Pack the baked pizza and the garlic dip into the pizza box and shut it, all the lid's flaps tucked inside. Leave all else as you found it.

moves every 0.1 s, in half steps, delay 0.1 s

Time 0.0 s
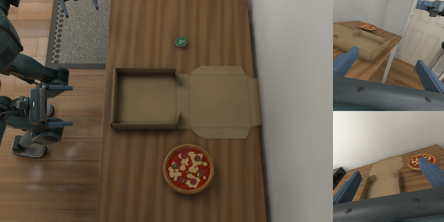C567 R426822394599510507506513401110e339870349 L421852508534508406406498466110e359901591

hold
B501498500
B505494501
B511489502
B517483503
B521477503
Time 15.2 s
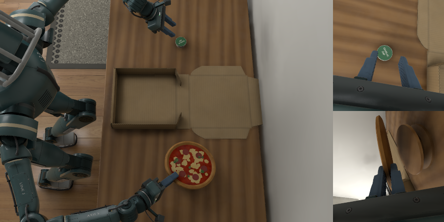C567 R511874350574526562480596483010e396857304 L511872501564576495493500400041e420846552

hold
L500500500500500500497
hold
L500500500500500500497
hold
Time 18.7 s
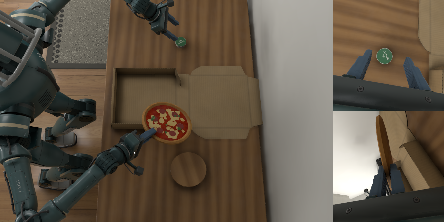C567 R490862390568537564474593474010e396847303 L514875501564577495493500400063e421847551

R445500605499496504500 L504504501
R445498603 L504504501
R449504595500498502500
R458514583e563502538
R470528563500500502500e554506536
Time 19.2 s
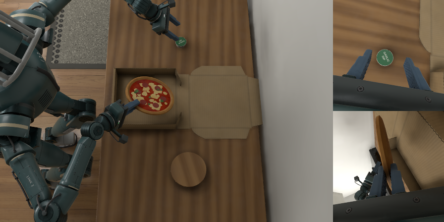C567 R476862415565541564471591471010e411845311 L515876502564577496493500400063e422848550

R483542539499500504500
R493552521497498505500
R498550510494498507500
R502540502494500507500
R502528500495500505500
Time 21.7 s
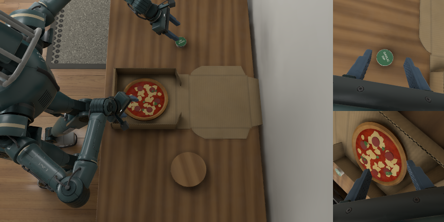C567 R469883421539585536442553439069e429837327 L515876502564577495493500400063e422847550

R566472471468476485500
R587486466458470479500e516474530
R602494463450466475500e521476537
R608496462449464473500e522482540
R607496462450464475497e521488537
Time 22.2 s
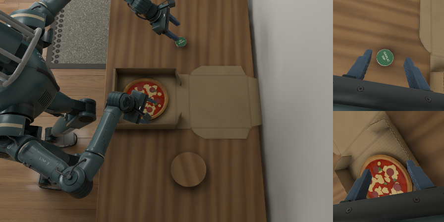C567 R491877412548586516470533411069e432830333 L515876502564577496493500400063e422847550

R600496464454466476500e519492535
R584496471461472479500
R558498480472480486500
R535500489484488490500
R515500495493496494500
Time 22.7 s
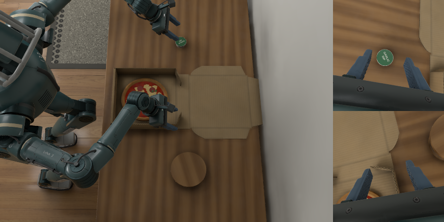C567 R512876404560580500498502400066e437829341 L515876502564577496493500400063e422847550

hold
hold
hold
R510502500 L502508500
R522508501 L502518500
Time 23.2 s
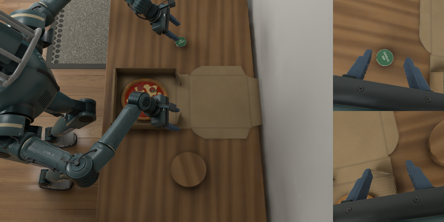C567 R514876404562579499499500400066e437829342 L515876502564577495493500400063e422847550

R539516500 L504532499
R549522500 L506542499
R547532500 L510550500
R537538500 L510552500
R518544500 L513546499
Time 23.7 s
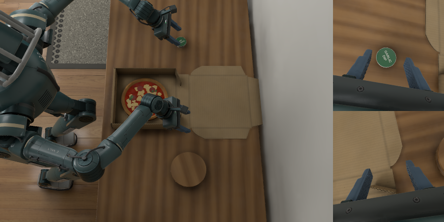C567 R525882404561579499499500400066e441833347 L517886502564577495493500400063e422851550

R498544502 L513538499500500500497
R480534500 L513530499
R467522499 L513524499500500500497
R455510500e489492477 L508516500
R447504501e485486474 L504508501500500500497
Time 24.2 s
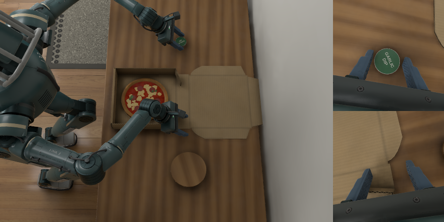C567 R521891404562579500499500400066e441837346 L520895501564577496493500400057e424855548

R447500501e486486479
R453502500 L500500500500500500497
R467500499 L500500500
R480500500 L500500500500500500497
R490500500
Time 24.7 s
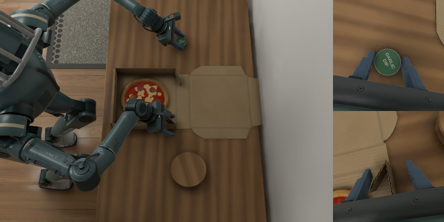C567 R509892404562579500499500400066e438834340 L521896501564577496493500400049e425855548

L500500500500500500497
hold
L500500500500500500497
hold
L500500498500500500497
hold
L500498500
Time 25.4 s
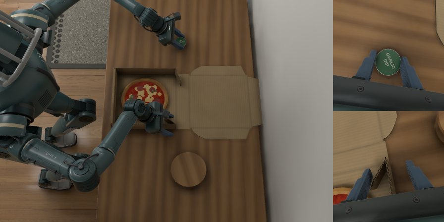C567 R508892404561579499499500400066e438834340 L521896501564577495493500400045e425855548

L500494500500500500497
L500488500
L498478500
L496464499
L487448495
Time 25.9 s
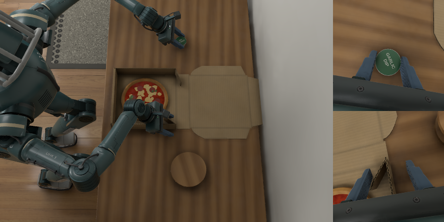C567 R508892404561579500499500400066e438834340 L520893501564577495493500400045e425854548

Re500500500 L477436491e492470509
L466432488
L462434488
L468450487
L479468491
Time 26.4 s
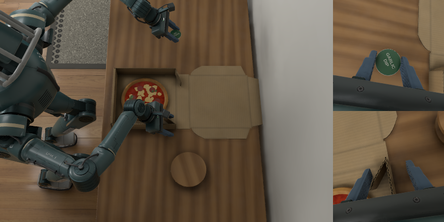C567 R508892404561579499499500400066e438834340 L513877499564577495493500400045e422848550

L491484496
hold
hold
hold
R500500500500500500494
R498500500
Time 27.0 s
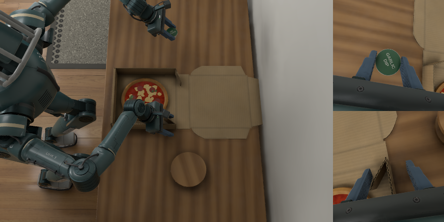C567 R508892404561579499499500400066e438834340 L510872497564577495493500400045e422846550

hold
hold
R500500500500500500485
hold
R498500500
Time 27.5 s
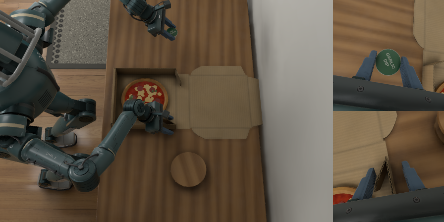C567 R508892404561579500499500400046e437834340 L510872497564577495493500400045e422846550

hold
hold
R500500500500500500485
hold
R498500500
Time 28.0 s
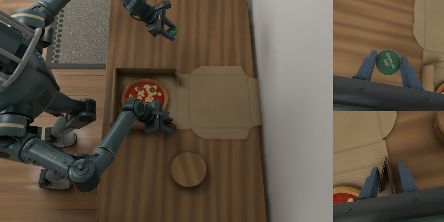C567 R508892404561579499499500400031e437834340 L510872497564577495493500400045e422846550

hold
hold
R500500498500500500484
hold
hold
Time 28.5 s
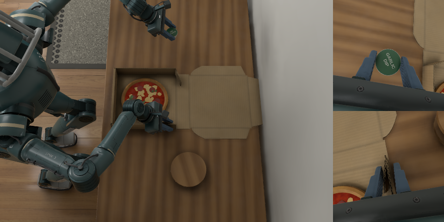C567 R508892404561579499499500400016e437834340 L510872497564577495493500400045e422846550

R500500500
R500500500500500500486
hold
R502500500500500500507
R504500501
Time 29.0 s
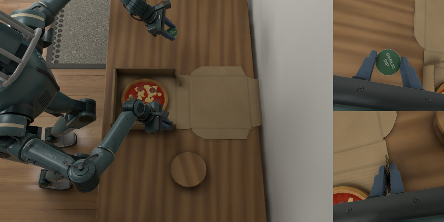C567 R508892404561579499498500400009e437834339 L511872497564577495493500400045e422846550

R506500501500498500518
R510500500
R512500501500500500521
R520500500
R531500500500500500512
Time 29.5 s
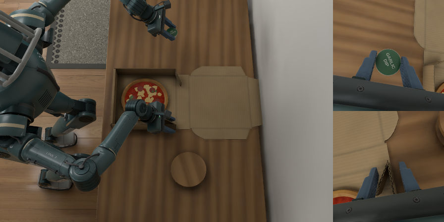C567 R510892404561579500499500400040e438835340 L510872497564577495493500400045e422846550

R537498500
R541492499500500500506
R542482497
R535470497
R528458494
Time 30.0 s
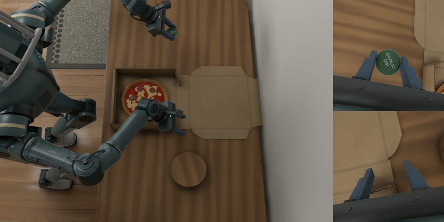C567 R521889404561579500499500400058e440836345 L511872497564577495493500400045e422846550

R520452494
R513460495
R509474498
R504486499
hold
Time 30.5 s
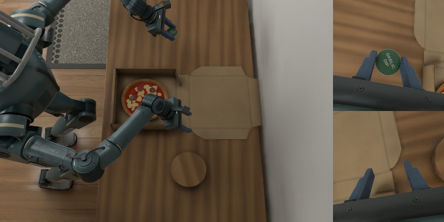C567 R525879402561579500499500400058e441833347 L511872497564577495493500400045e422846550

hold
hold
R503500495506504499500 L497500485500504500500
R508500490516510499500 L495502466500510500500
R516502481528520502500 L491502439500516500500
R524502474538526502500e492514478 L488504415500522500500
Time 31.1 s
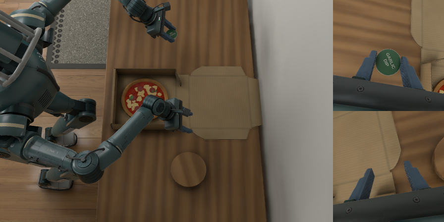C567 R526879401562579502495506400058e440833346 L510872494564577493489500401045e423846550

R530500468547532502500 L485506397500528500500
R532500466553534501500 L484506386500530500500e538496459
R533504468555536502500 L482506384500530500500e538496455
R533508472555536502500 L482506384500532500500e540500449
R528514484553536501500 L482506386498532500500e539500445
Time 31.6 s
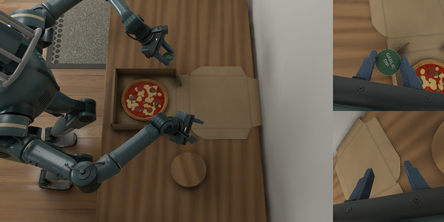C567 R534879393563575519467548419058e438840339 L506874466560577478465500406045e432846540

R527524489553536503500 L482506386498530500500
R523526497549534502500 L480504383500530500500
R518528500543530501500 L482506386500530500500
R514520501531522500500 L488512395498528500500
R508514500520514500500 L497520407498524500500
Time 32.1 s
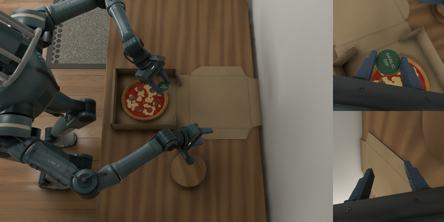C567 R541885391570565531446576464058e437849336 L501876433551577461439500421045e443846522

R504506501 L508530426500516500500
L519540443500508500500
R500498502500500500500 L523546462
L519550478
L511546488
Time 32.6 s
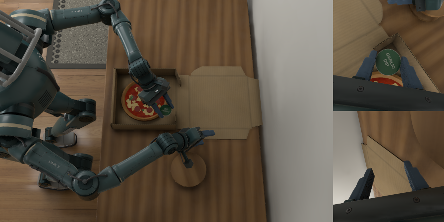C567 R542887391572562533444579475058e437851336 L504885414545577455429500430045e448851507

L506540493
L501534496
L497538495501502504511
L497538497
hold
